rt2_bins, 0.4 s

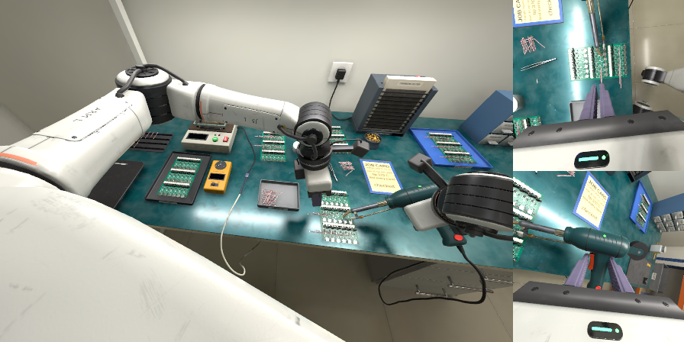R 519 -245 119, 56 -32 -76, 42 -68 60, 46. L 458 9 70, 11 -24 -97, -91 -41 0, 7. Base. Head 27 50. Camera 139 35 519, 57 29 -76, 45 -89 0

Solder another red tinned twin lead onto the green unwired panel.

0 128 128 128 128 128 128 169 122 218 134 118 123 174 238 128 128 128 128 128
